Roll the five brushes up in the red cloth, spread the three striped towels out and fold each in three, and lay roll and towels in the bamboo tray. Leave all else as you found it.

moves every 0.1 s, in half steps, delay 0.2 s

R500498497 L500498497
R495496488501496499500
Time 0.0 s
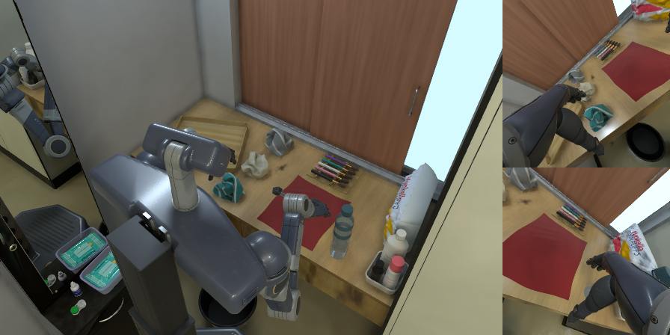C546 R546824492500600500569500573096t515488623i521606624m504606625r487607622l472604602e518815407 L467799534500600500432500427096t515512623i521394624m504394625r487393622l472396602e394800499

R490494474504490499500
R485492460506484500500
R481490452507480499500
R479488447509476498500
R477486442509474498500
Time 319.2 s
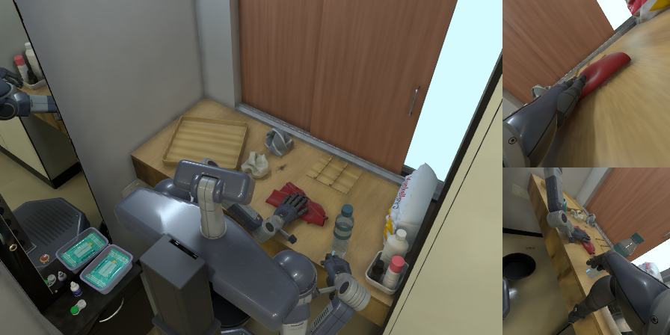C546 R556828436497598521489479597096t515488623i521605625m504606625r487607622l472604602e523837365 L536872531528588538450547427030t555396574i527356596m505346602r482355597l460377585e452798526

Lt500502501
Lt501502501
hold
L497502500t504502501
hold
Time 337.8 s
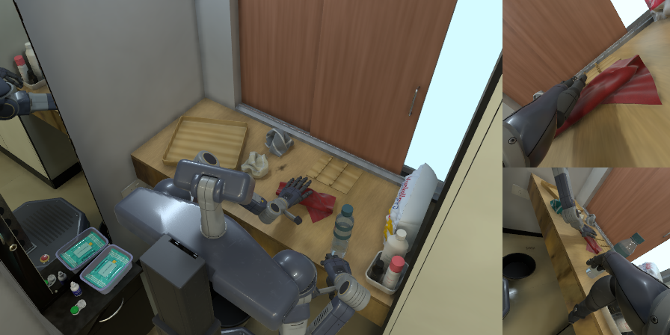C546 R556828436497598521489479597096t515488623i521605625m504606625r487607622l472604602e522837365 L540864543525588540453547425031t556396575i527355595m504347602r482355597l460377585e451793528

L487510447500486500500e524530481
L488520454500486500500e525530480
L491520473
L496516490
L499514499
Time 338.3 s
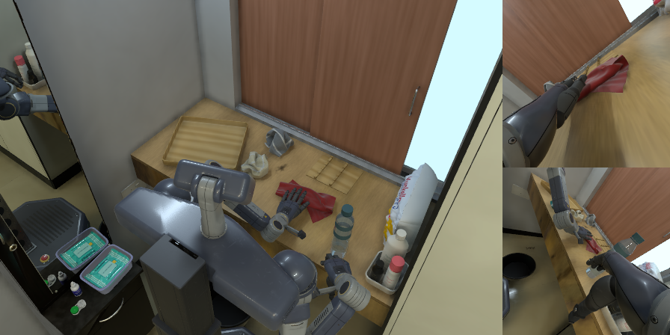C546 R556828436497598521489479597096t515488623i521605625m504606625r487607622l472604602e522837365 L537867531520588543463547420031t556396575i527355595m504347602r482355597l460377585e457800524

L499514499
L499514499
L500512500
L501508504
L501502510
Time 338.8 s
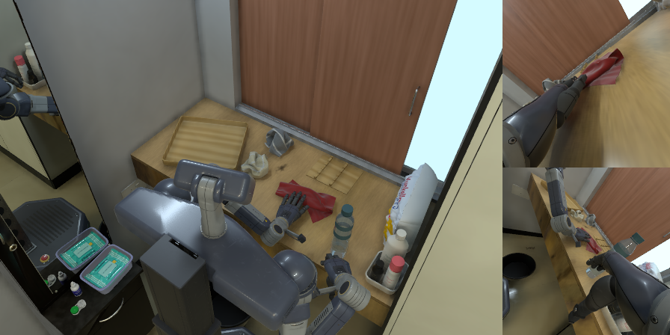C546 R556828436497598521489479597096t515488623i521605625m504606625r487607622l472604602e522837365 L537871531520588542462547420031t556396575i527355595m504347602r482355597l460377585e457802523

L502498511500502500500
L502498511
L502500511500502500500
L502498511500504500500
L502498511
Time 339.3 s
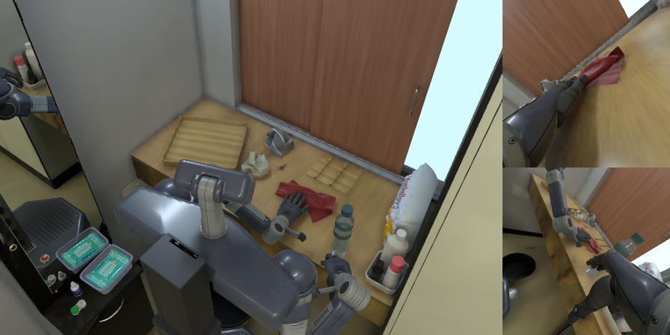C546 R556828436497598521489479597096t515488623i521605625m504606625r487607622l472604602e522837365 L538872534520588542462547420031t556396575i527355595m504347602r482355597l460377585e457802523

L502498511500502500500
L502498511500502500500
L502498511500502500500e501490504
L502500511500502500500e501490504
L502500511500504500500
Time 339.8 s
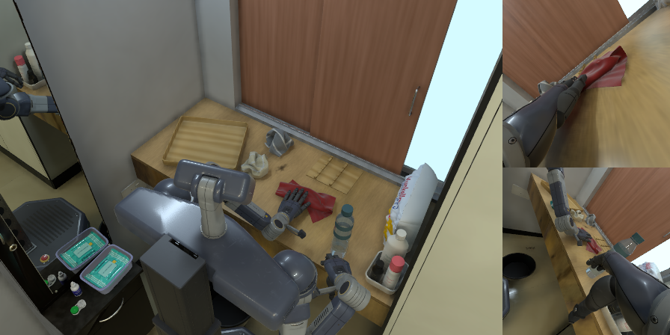C546 R556828436497598521489479597096t515488623i521605625m504606625r487607622l472604602e522837365 L539872537521588542459547422031t556396575i527355595m504347602r482355597l460377585e456800524

L502498511
L502498511501502499500
L502498511
L502500511500502500500
L502498511500504500500
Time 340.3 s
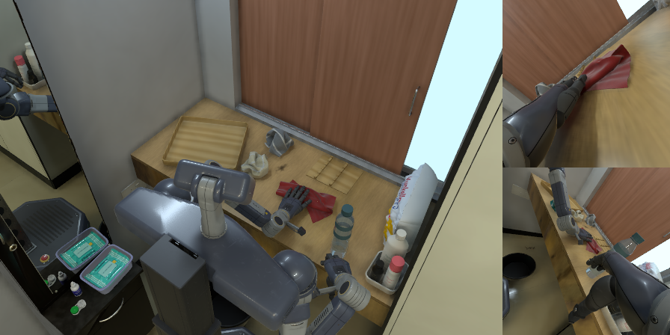C546 R556828436497598521489479597096t515488623i521605625m504606625r487607622l472604602e522837365 L540872541522588541457547423031t556396575i527355595m504347602r482355597l460377585e455799525

L504498510
L502498511500502500500
L504498510
L504498510499502499500
L504500510499504499500
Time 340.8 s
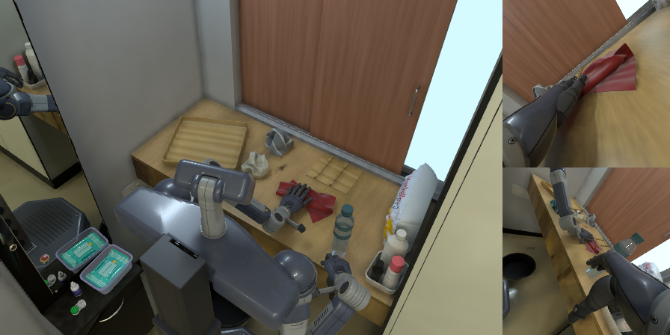C546 R556828436497598521489479597096t515488623i521605625m504606625r487607622l472604602e522837365 L541872544523588541455547424031t556396575i527355595m504347602r482355597l460377585e455798525

L502500511e503492503
L502498511500502500500
L504498510500502500500
L502500511501502499500
L504500510501504499500
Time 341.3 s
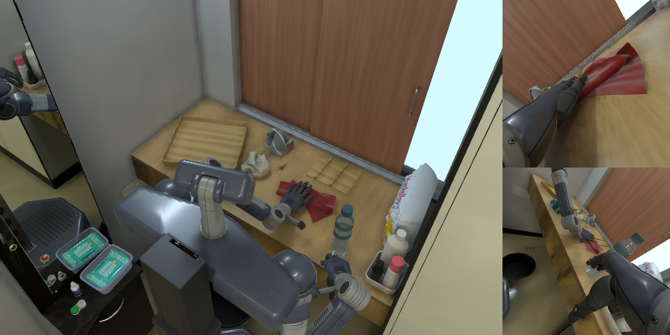C546 R556828436497598521489479597096t515488623i521605625m504606625r487607622l472604602e522837365 L543872547524589540454546425031t556396575i527355595m504347602r482355597l460377585e455796526

L504498510
L504498510500502500500
L502498509500502500500
L501498507
hold
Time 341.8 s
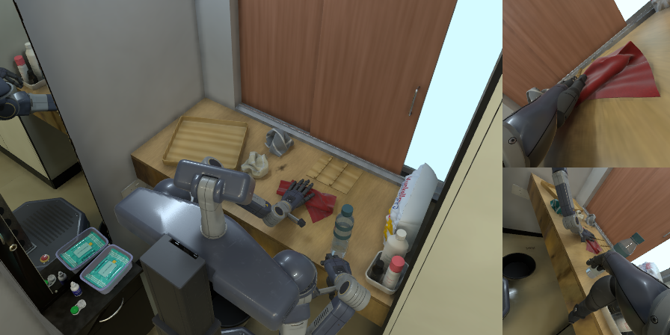C546 R556828436497598521489479597096t515488623i521605625m504606625r487607622l472604602e522837365 L544872550526588539452547426031t556396575i527355595m504347602r482355597l460377585e455796526

hold
hold
hold
L500500503500502500500
L502500509
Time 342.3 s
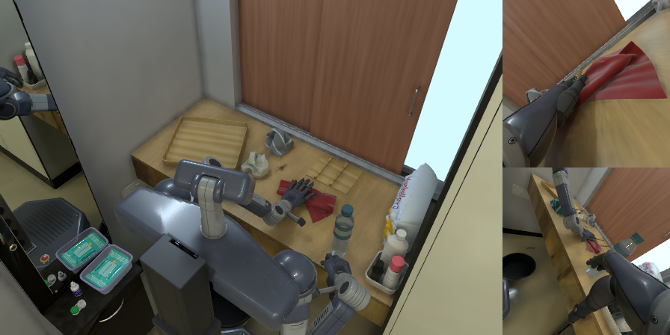C546 R556828436497598521489479597096t515488623i521605625m504606625r487607622l472604602e522837365 L545872551526588539452547426031t556396575i527355595m504347602r482355597l460377585e455796526

L502498511500502500500
L504500510
L504500513500502500500
L504500510t499499500
L500500506500502500500
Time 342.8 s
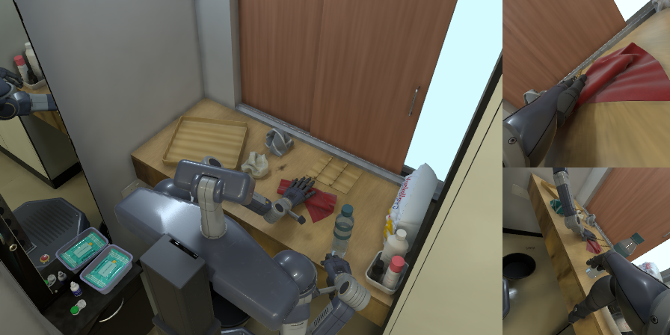C546 R556828436497598521489479597096t515488623i521605625m504606625r487607622l472604602e522837365 L546872554527588539450547427030t556396574i527355595m504347602r482355597l460377585e455796526

hold
Lt501500500
Lt501500500
hold
L500498500t500501500
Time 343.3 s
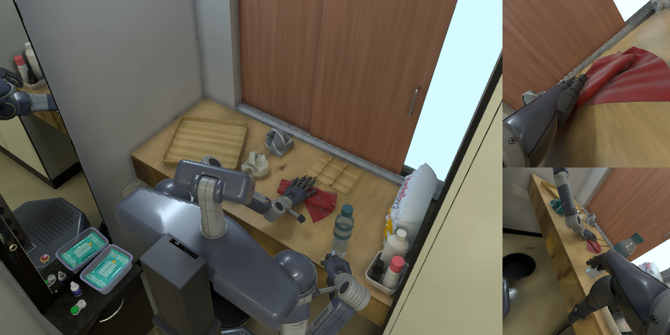C546 R556828436497598521489479597096t515488623i521605625m504606625r487607622l472604602e522837365 L546872554527588538450547428030t556396574i527355595m504347602r482355597l460377585e454795526

Le508494500
Lt499500501
hold
hold
hold
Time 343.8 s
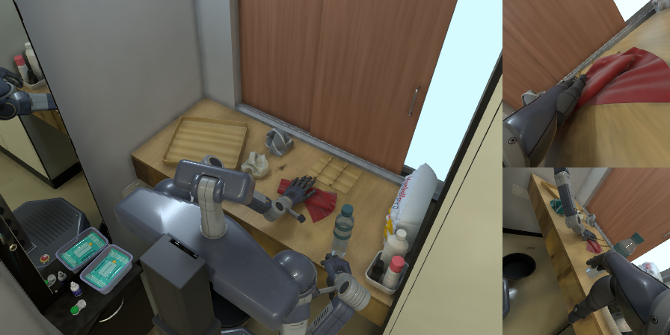C546 R556828436497598521489479597096t515488623i521605625m504606625r487607622l472604602e522837365 L546872554527588538450547427030t556396574i527355595m504347602r482355597l460377585e455795527

L499498499t501500500
L499488499
L497478500t501501500
L497474500t499500500
L497472497t498499500
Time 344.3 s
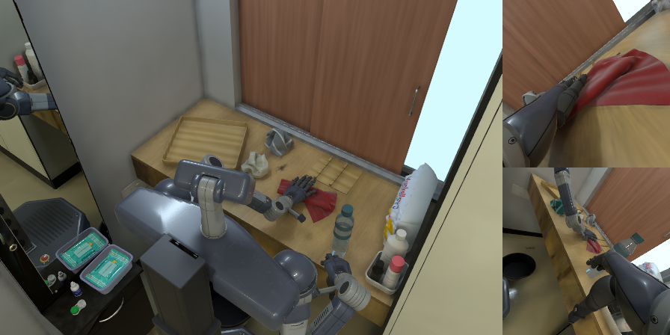C546 R556828436497598521489479597096t515488623i521605625m504606625r487607622l472604602e522837365 L546870554527588538450547428031t557397574i527355595m504347602r482355597l460377585e454793527

L492464497499498501500t498499500
L485454498497496503500e488466514
L480450496497496503500t499500500e488462514
L482452492497496503500t501500500e484464512
L480456475496496504500e487468509
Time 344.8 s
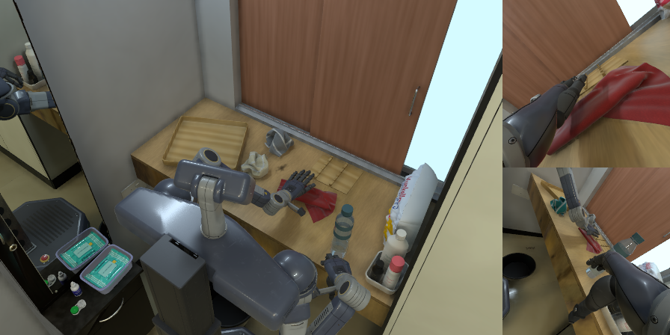C546 R556828436497598521489479597096t515488623i521605625m504606625r487607622l472604602e523837365 L543859554525589538451545426030t555396574i527355595m504347602r482355597l460377585e451786530

L478460455493496504500e493472507
L479462447494494503500
L477464445496494504500t499500500
L477462445494496505500
L479462447493496504500e500480503
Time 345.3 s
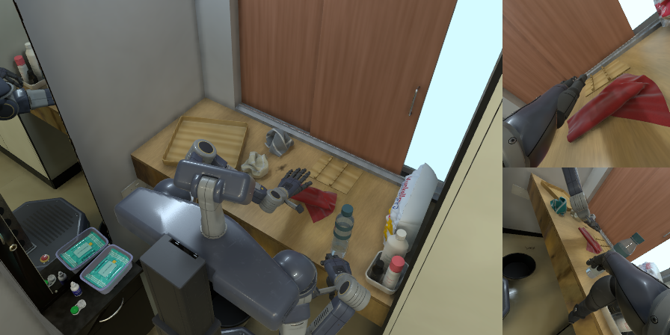C546 R556828436497598521489479597096t515488623i521605625m504606625r487607622l472604602e522837365 L538848543521592534453540421031t556396574i527355595m504347602r482355597l460377585e448780532

L480462445494496503500e507478502
L480466448496496504500e508486500
L487480468e506492500
L496494490
L499500499499500501500
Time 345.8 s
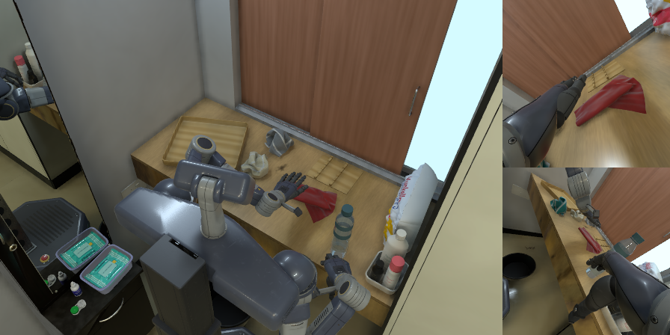C546 R556828436497598521489479597096t515488623i521605625m504606625r487607622l472604602e523837365 L533840530517594531454535418031t555396574i527355595m504347602r482355597l460377585e449776532

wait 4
L499498499
hold
hold
L499498499t503502501i499502502m500500501
Lt519519511i498510511m500506506r501502502
Lt522547530i496519518m500520516r502511511l502503504
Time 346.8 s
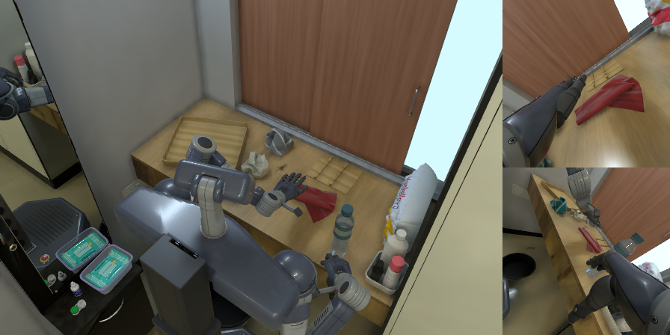C546 R556828436497598521489479597096t515488623i521605625m504606625r487607622l472604602e522837365 L532839529516594530454534418031t555396574i527355595m504347602r482355597l460377585e449775532

Lt501576544i495528522m500536521r504521517l505507508
Lt457591540i496528518m500531515r504526517l509514513
Lt444573523m500524509r503521512l509515513
Li499511505m500514503r502516507l507511509
Lt481520497r501511504
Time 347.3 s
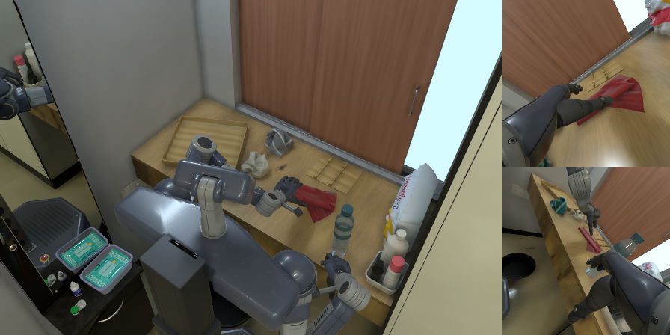C546 R556828436497598521489479597096t515488623i521605625m504606625r487607622l472604602e522837365 L533839529516594530454534418083t551483624i522387621m504382623r486379616l467387595e449775532

Lt489507498
Lt493503499
L509502513496498501500r500501501
L527506535487498506500
L540510550481498509500e510492499
